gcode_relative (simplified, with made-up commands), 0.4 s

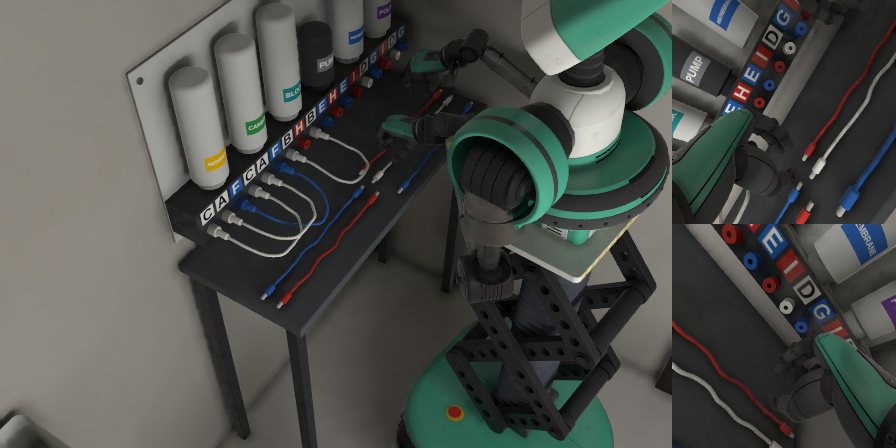R 516 -209 105, 19 -14 -97, 94 30 14, 23, tips 15 28 124, 23 66 125, 6 66 125, -10 40 66, -21 39 60. L 429 10 94, 31 22 -93, -94 22 -26, 23, tips 15 -27 124, 24 -66 125, 6 -66 125, -10 -40 66, -21 -39 60. Base. Camera -391 1025 1241, 48 -49 -73, -73 -68 -3

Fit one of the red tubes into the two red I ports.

T1 G91 G1 X13.4 Y-85.0 Z-41.8 A1.7 B6.2 C-7.4 S23.3
T2 G91 G1 X30.2 Y-4.9 Z-42.6 A-6.0 B11.2 C13.6 S23.9
